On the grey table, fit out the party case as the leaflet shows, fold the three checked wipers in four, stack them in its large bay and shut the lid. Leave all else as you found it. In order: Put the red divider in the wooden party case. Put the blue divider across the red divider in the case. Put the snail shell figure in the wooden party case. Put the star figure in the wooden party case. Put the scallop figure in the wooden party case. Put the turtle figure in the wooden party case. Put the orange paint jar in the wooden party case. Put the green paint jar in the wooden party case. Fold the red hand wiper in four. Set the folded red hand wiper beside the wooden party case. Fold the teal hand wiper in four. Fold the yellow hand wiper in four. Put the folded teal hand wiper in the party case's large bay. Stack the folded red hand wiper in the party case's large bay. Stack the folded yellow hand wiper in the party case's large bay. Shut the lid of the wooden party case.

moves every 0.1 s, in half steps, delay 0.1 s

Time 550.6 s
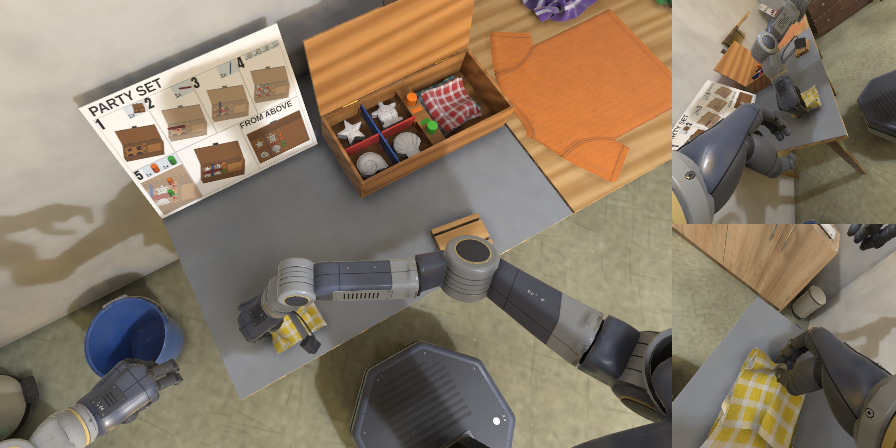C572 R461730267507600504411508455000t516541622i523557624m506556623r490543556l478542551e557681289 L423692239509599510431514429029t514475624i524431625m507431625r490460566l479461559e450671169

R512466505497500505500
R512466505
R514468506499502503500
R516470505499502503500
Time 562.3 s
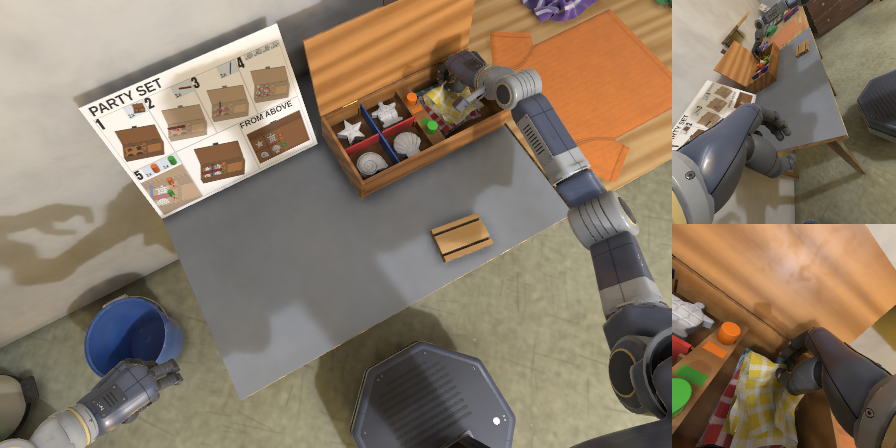C572 R564719414487596526454471584000t516541622i523557624m506556623r490543556l478542551e622687312 L423692239509599510431513429029t514475624i524431625m507431625r490460566l479461559e450671169

R500512500506500504500
hold
R501496497i500497500
Rt500502499i500499500m500499500r500499502l500499501
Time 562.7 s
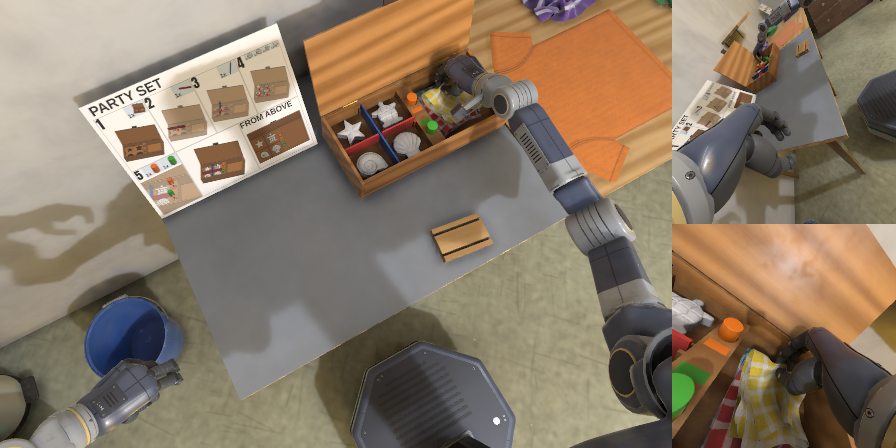C572 R564722415484594530456466583000t516541622i523557624m506556623r490543556l478542551e622690310 L423692239509599510431513429029t514475624i524431625m507431625r490460566l479461559e450671169

R502494499t500494502i501504501m500505502r500499504l500499503
R502494499t500489503i501507501m500508502r500497507l501497506
R501494497t500489502i501507501m500508501r500498507l501498507e503492503
R501494497t500490501i500507501m500508501r500499505
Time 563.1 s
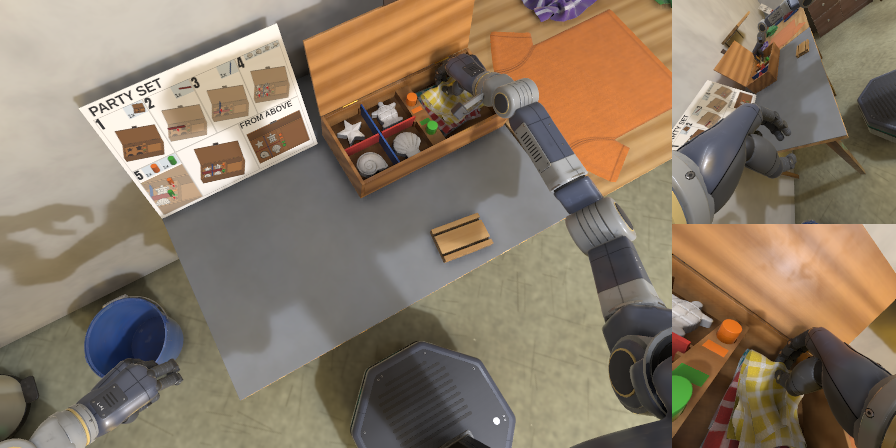C572 R564721415484594530456466583009t515536623i524560625m506560625r490541560l478540554e622689310 L423692239509599510431513429029t514475624i524431625m507431625r490460566l479461559e450671169

hold
R501496497r500500502
Rr500500501
hold
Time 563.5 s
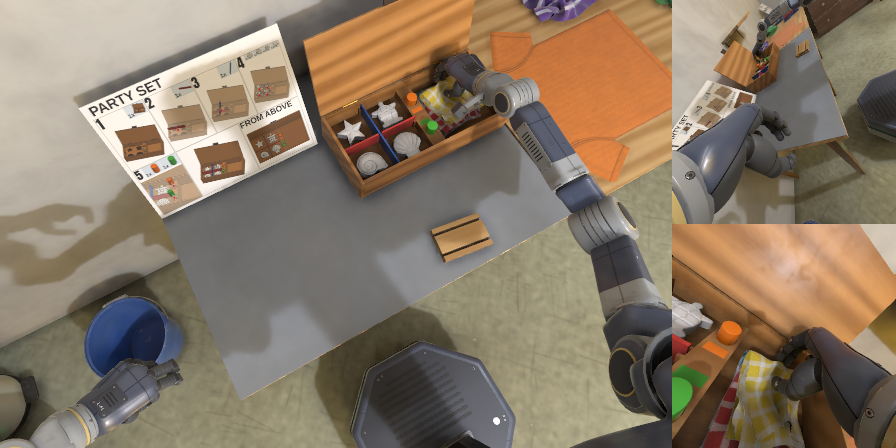C572 R564720415484594530456466583025t515527624i524567626m506567626r490540565l479539559e623689311 L423692239509599510431513429029t514475624i524431625m507431625r490460566l479461559e450671169

hold
R503490497
R503480497t500499500i500501500m500501500
R503470495
R503464491i500501500
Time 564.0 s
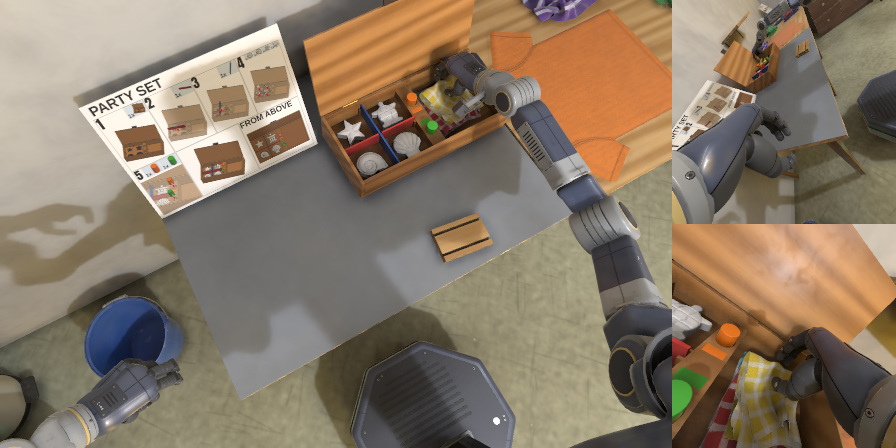C572 R564718414484594530456466583026t515526624i524567626m506568626r490540566l479539559e624688311 L423692239509599510431513429029t514475624i524431625m507431625r490460566l479461559e450671169

R503464484497500497500t500499500
R503468478492498494500i500501500
R503468476490498495500
R502468474488498495500
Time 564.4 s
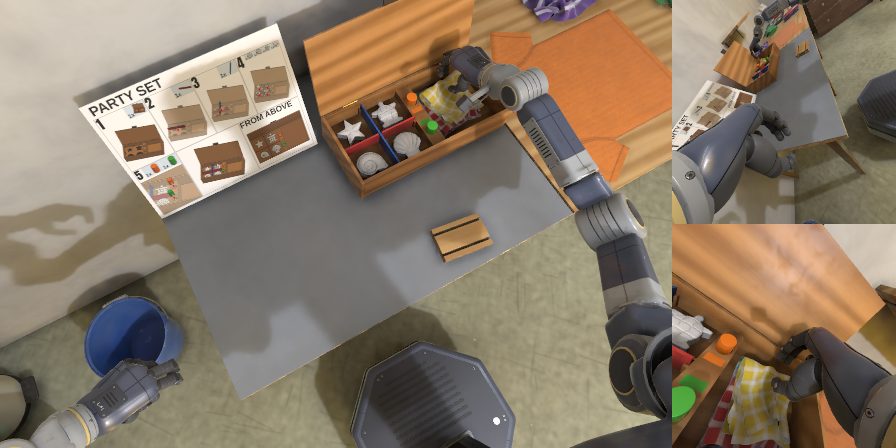C572 R564711411486595527455469584028t515525624i524568626m506569626r490540566l479539559e626686312 L423692239509599510431513429029t514475624i524431625m507431625r490460566l479461559e450671169

R502474474490498495500
R503476478492500494500t500499500m500501500
R503482482492500496500
R502488487
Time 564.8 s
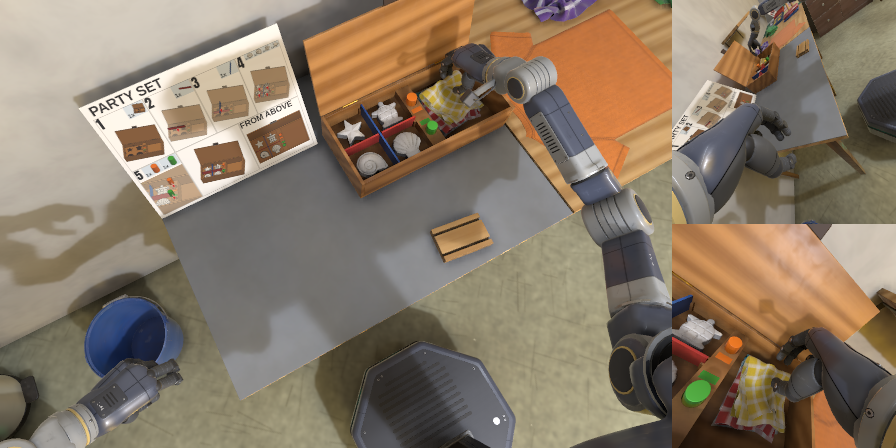C572 R565705406490597520453477585029t515525624i524569626m506569626r490540566l479539559e627683313 L423692239509599510431513429029t514475624i524431625m507431625r490460566l479461559e450671169

hold
R501496497
R502498499
hold
hold
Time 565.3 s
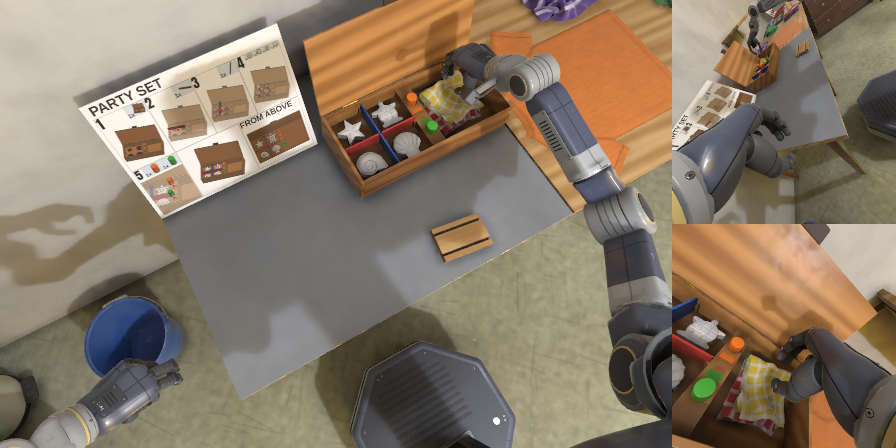C572 R565704405490598518453479586030t515524624i524569626m506569626r490540566l479539559e627682313 L423692239509599510431513428029t514475624i524431625m507431625r490460566l479461559e450671169

R505504496495500497500
R508508493492500496500
R513514489487500494500
R517518486485500492500
